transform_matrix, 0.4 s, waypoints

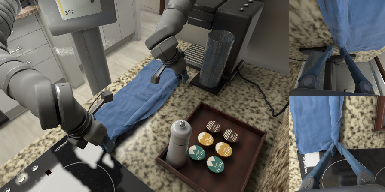R 681 -81 22, -8 26 -96, 81 58 8, 2. L 507 287 31, -21 51 -83, -97 -21 11, 27. Camera 987 -74 521, -65 26 -72, 41 91 -4
right matrix: -0.579 0.811 -0.083 0.681 0.775 0.578 0.256 -0.081 0.256 0.083 -0.963 0.022; gripper: 0.002
left matrix: 0.118 -0.971 -0.207 0.507 -0.833 -0.210 0.511 0.287 -0.540 0.113 -0.834 0.031; gripper: 0.027

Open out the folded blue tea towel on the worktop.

right matrix: -0.579 0.811 -0.083 0.681 0.774 0.579 0.256 -0.081 0.256 0.084 -0.963 0.022; gripper: 0.004
left matrix: 0.277 -0.951 -0.135 0.527 -0.903 -0.306 0.301 0.201 -0.328 0.038 -0.944 0.068
